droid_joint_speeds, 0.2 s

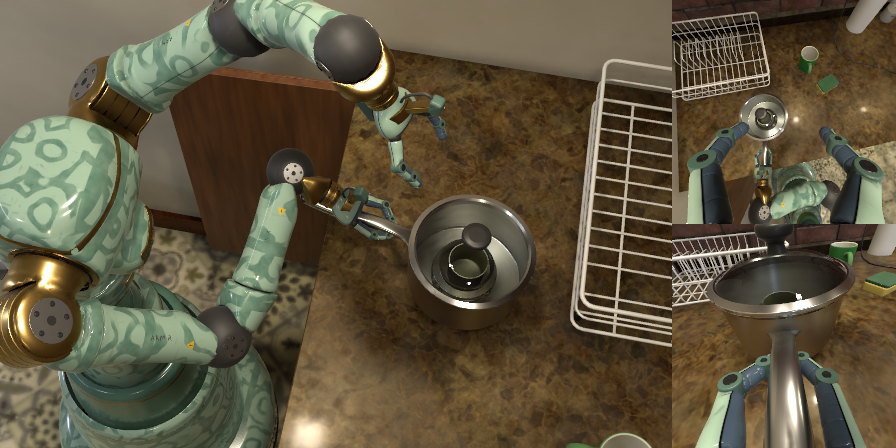R joints 52 -13 -64 91 -27 -102 155, 451 114 1002, 90 -17 -41, -18 -98 0, 0, tips 0 -5 95, 0 0 95. L joints 137 12 -85 49 -81 95 -64, 487 47 1343, 56 -15 -81, -26 -97 0, 56, tips 0 34 96, 0 -33 97. Torso joints 378. Camera 503 -511 2308, -9 43 -90, 98 20 -1

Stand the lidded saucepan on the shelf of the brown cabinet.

[0.03, -0.03, 0.03, 0.08, 0.00, -0.10, -0.08, 1.00, 0.000, 0.023, -0.026, 0.000, -0.022, -0.045, 0.00, 0.00, 0.00, 0.00, 0.00, 0.00, 0.00, 0.32, 0.000, 0.000, 0.000, 0.000, 0.000, 0.000, 0.000]
